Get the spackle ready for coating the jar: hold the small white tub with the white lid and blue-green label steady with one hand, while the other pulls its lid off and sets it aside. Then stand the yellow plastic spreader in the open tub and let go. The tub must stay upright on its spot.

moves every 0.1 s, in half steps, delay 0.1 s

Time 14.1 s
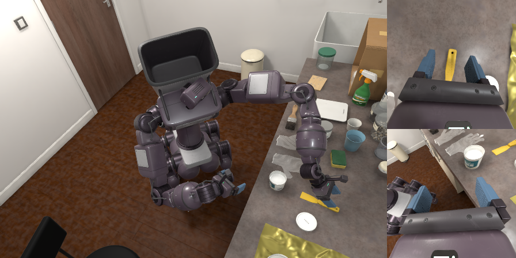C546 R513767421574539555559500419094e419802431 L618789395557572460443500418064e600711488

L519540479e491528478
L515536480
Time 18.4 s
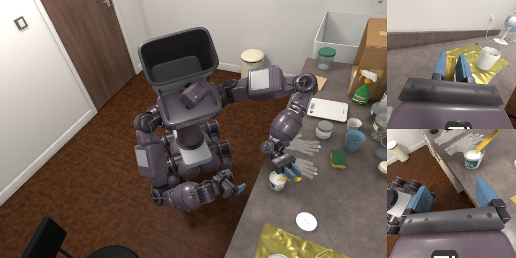C546 R513767421574539555559500419094e419802431 L575755410541494409409500459023e607709503

L491544519e498520486
L491542517
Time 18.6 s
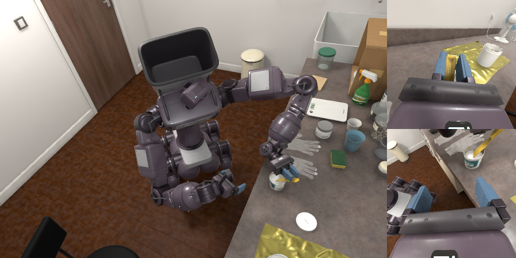C546 R513767421574539555559500419094e419802431 L574760412541494409409500459023e607710501

L494538515502500500500
L494534511504500501500
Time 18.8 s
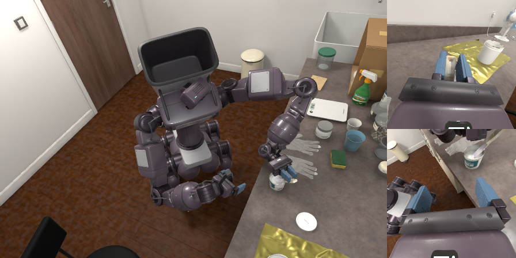C546 R513767421574539555559500419094e419802431 L573764413541494409409500459023e606712500

L497528508506500501500
L497524504508500503500
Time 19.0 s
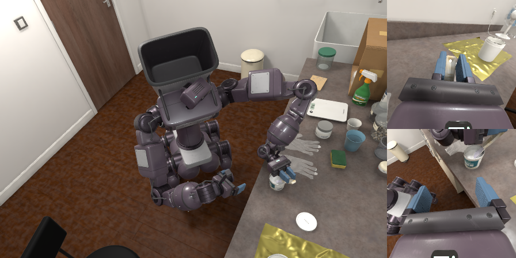C546 R513767421574539555559500419094e419802431 L572767414541496409409501459023e606713499

L500520502508500503500
L500514502506500503500
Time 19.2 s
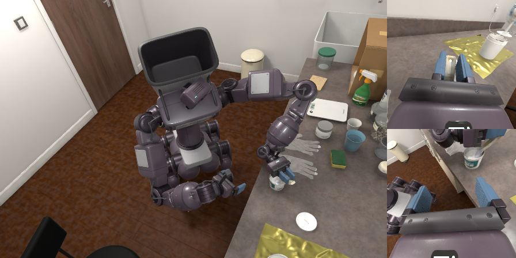C546 R513767421574539555559500419094e419802431 L572769414541499409409500459023e606713498

L500510500504500503532
hold
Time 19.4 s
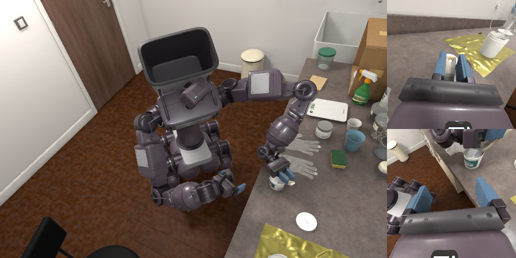C546 R513767421574539555559500419094e419802431 L572770414541500409409500459023e606713498

hold
hold
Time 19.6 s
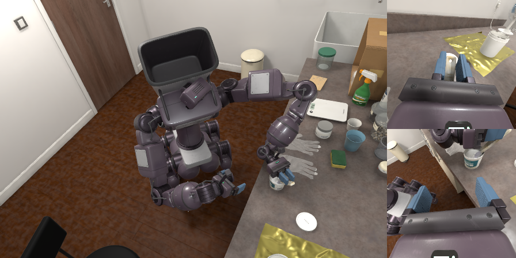C546 R513767421574539555559500419094e419802431 L572770414541501409409500459023e606713498

hold
hold
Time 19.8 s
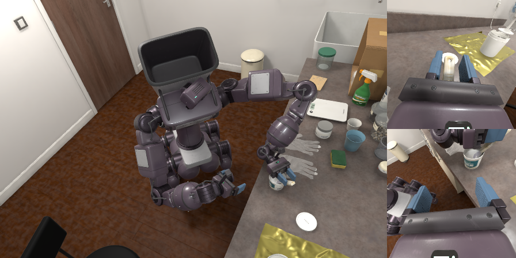C546 R513768421574539555559500419094e419802431 L572770414541501409409500459052e606713498

hold
hold
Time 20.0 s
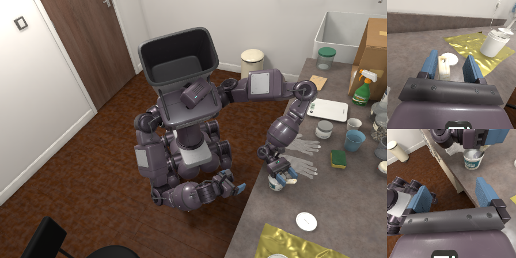C546 R513767421574539555559500419094e419802431 L572770414541501409409500459055e606713498

hold
hold
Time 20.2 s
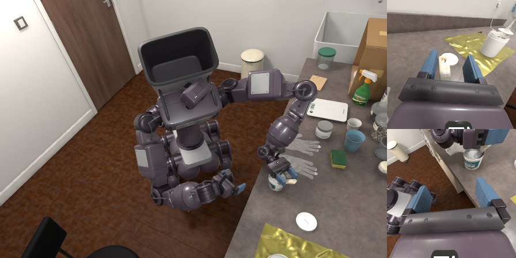C546 R513767421574539555559500419094e419802431 L572770414541501409409500459055e606713498

hold
hold
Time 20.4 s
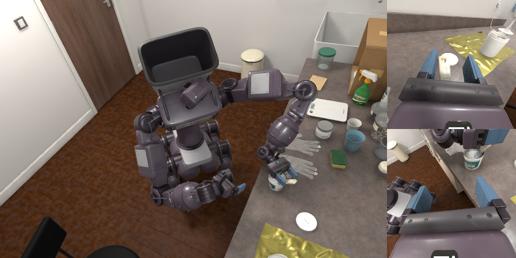C546 R513767421574539555559500419094e419802431 L572770414541501409409500459055e606713498

hold
hold
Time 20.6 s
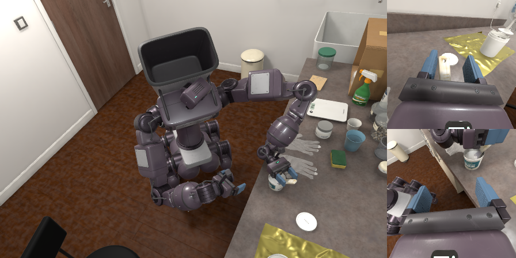C546 R513767421574539555559500419094e419802431 L572770414541501409409500459055e606713498

L499494504500500500539
L497486508
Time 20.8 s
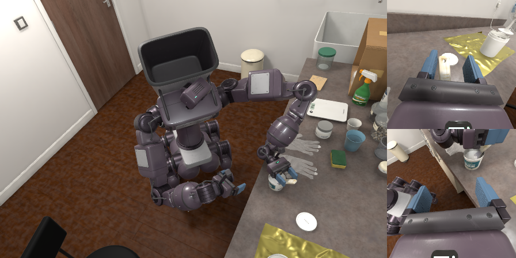C546 R513767421574539555559500419094e419802431 L572770414541501409409500459055e606713498

L494472513
L493460517
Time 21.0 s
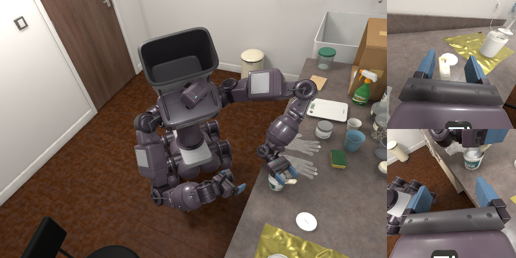C546 R513767421574539555559500419094e419802431 L572767416541501409409500459078e606712500

L493446517
L494434515
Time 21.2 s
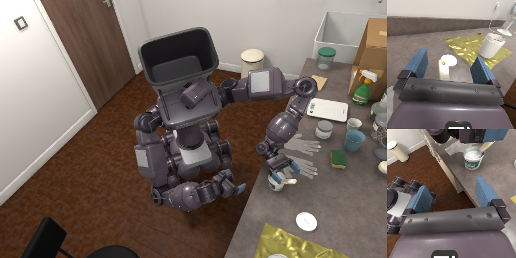C546 R513767421574539555559500419094e419802431 L571762417541501409409500459094e608710503

L495426507
L497428504
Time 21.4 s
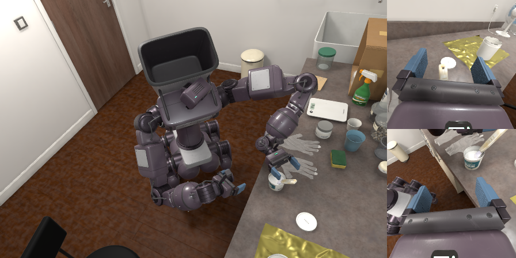C546 R513767421574539555559500419094e419802431 L570755419541501409409500459094e609708508

L500444502
L500462500
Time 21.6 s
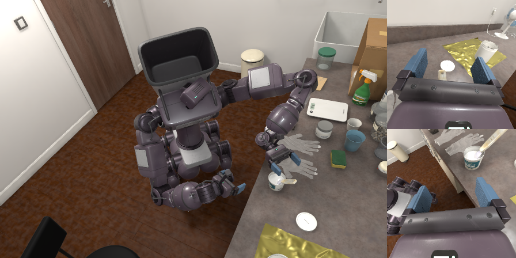C546 R513767421574539555559500419094e419802431 L571748419541501409409500459094e609707512

L498480500
hold
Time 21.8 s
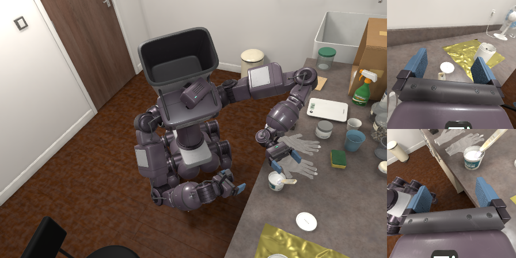C546 R513767421574539555559500419094e419802431 L570746419541501409409500459094e610706513

L500500500
hold
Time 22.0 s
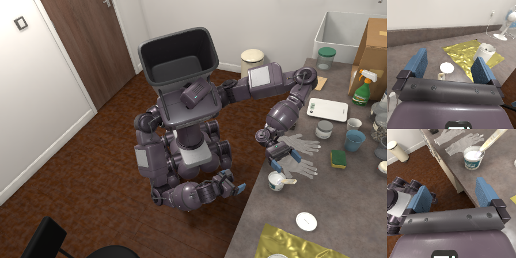C546 R513767421574539555559500419094e419802431 L570746419541501409409500459094e610706513

hold
hold
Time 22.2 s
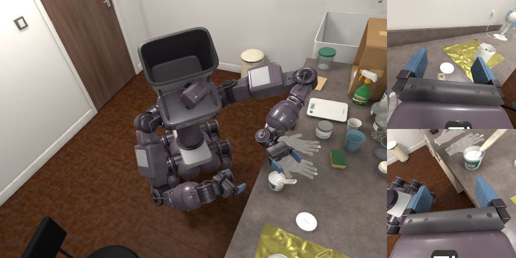C546 R513767421574539555559500419094e419802431 L570746419541501409409500459094e610706513

hold
hold
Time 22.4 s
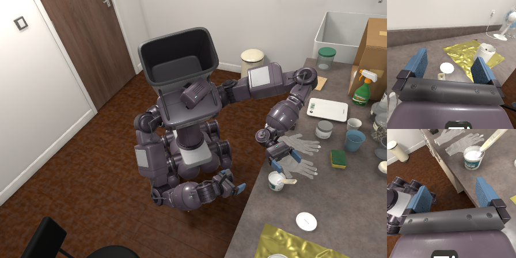C546 R513767421574539555559500419094e419802431 L570746419541501409409500459094e610706513

hold
hold
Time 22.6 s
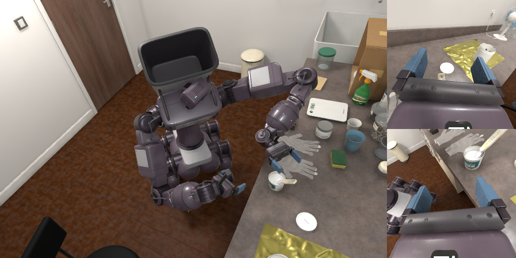C546 R513767421574539555559500419094e419802431 L570746419541501409409500459094e610706513

hold
hold
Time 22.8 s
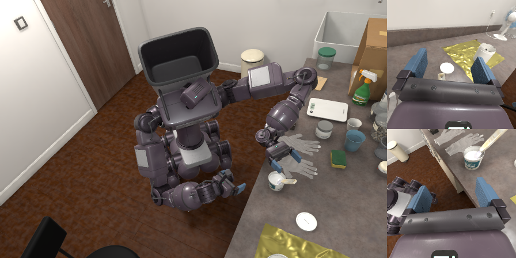C546 R513767421574539555559500419094e419802431 L570746419541501409409500459094e610706513

hold
hold
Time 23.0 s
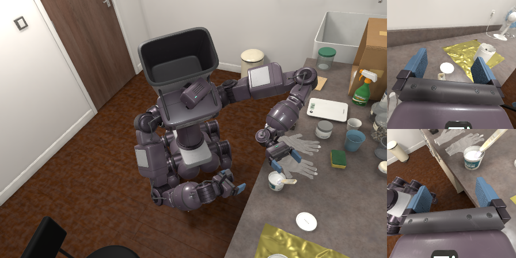C546 R513767421574539555559500419094e419802431 L570746419541501409409500459094e610706513

hold
hold
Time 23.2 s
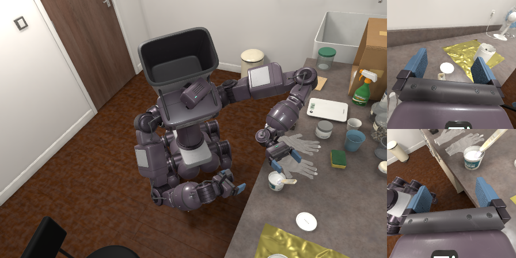C546 R513767421574539555559500419094e419802431 L570746419541501409409500459094e610706513

hold
hold
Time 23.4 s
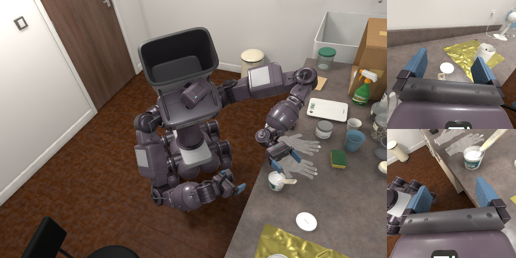C546 R513767421574539555559500419094e419802431 L570746419541501409409500459094e610706513

done
